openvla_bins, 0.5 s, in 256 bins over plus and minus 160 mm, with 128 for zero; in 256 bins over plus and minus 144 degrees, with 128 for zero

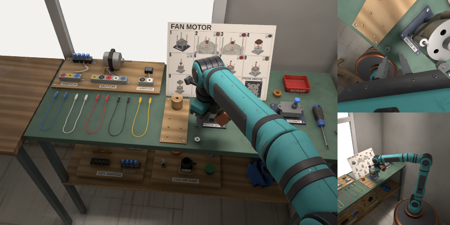R 122 29 1023, 2 67 74, 61 -60 52, 30. Camera 882, -1 -67 -75

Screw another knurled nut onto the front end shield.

121 148 141 128 124 123 69
